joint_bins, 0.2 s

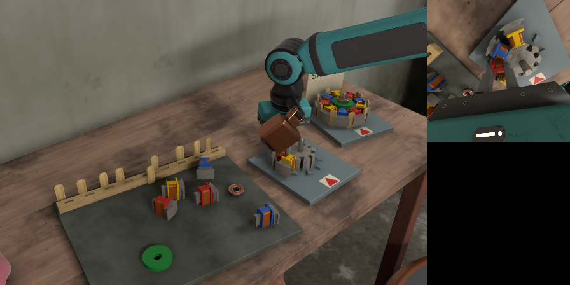R joints 45 0 115 0 65 -129, 460 -394 61, 0 0 -100, -99 10 0, 24. Camera 855 439 710, -22 -79 -57, -96 27 0

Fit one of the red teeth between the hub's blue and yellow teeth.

128 128 128 128 128 128 0
